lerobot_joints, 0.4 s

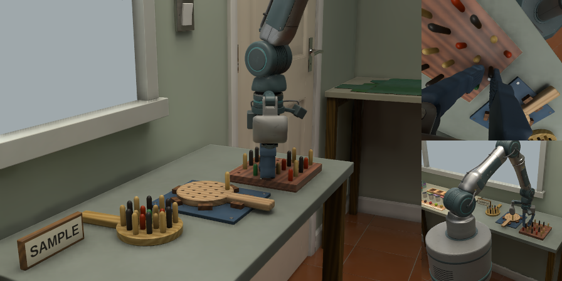R joints 22 52 103 0 25 -40, 534 -203 855, 0 0 -100, -32 95 0, 16. Torso joints 282. Base. Camera 235 839 1200, 37 -90 -25, -93 -38 -2
{"j1.pos": 22.0, "j2.pos": 52.0, "j3.pos": 102.7, "j4.pos": 0.1, "j5.pos": 25.1, "j6.pos": -40.4, "grip.pos": 18, "t1.pos": 281.9, "forward.pos": 0.0, "left.pos": 0.0, "turn_left.pos": 0.0}

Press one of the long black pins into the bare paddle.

{"j1.pos": 22.0, "j2.pos": 52.2, "j3.pos": 102.5, "j4.pos": 0.2, "j5.pos": 25.3, "j6.pos": -40.6, "grip.pos": 0, "t1.pos": 281.9, "forward.pos": 0.3, "left.pos": 0.1, "turn_left.pos": 0.0}
